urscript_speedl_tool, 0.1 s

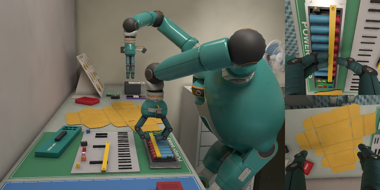R -61 175 1286, 0 100 0, 10 0 -99, 126, tips 0 -75 146, 12 74 147, -12 74 147. L 46 347 845, 0 100 0, -100 0 -10, 17, tips 0 18 130, 12 -17 131, -12 -16 131. Base. Camera 386, 1 22 98, 100 -3 0

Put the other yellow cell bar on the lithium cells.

speedl(in_tool([0.000, 0.000, 0.000, 0.00, 0.00, 0.00]), a=5) # right
rq_move(0) # right
set_thumb([0.000, 0.000, 0.000]) # right
set_index([0.000, 0.000, 0.000]) # right
set_middle([0.000, 0.000, 0.000]) # right
speedl(in_tool([0.086, 0.191, -0.024, 0.00, 0.00, 0.08]), a=5) # left
rq_move(220) # left
set_thumb([0.000, 0.000, 0.000]) # left
set_index([0.000, 0.000, 0.000]) # left
set_middle([0.000, 0.000, 0.000]) # left
set_base([0.000, 0.000, 0.00])
